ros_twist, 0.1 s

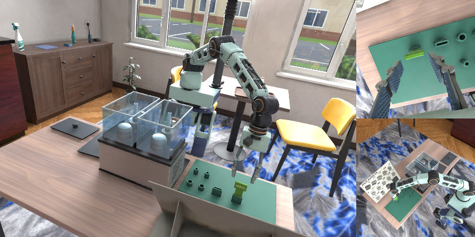R 558 421 142, 10 -1 -99, -1 -100 1, 60. Base. Camera 1327 389 691, -85 -29 -44, -37 92 11

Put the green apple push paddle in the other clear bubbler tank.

twist: {linear: {x: 0.006, y: -0.004, z: -0.092}, angular: {x: 0.00, y: 0.00, z: 0.00}}
gripper: {position: 0.060}
cmd_vel: {linear: {x: 0.000, y: 0.000}, angular: {z: 0.00}}
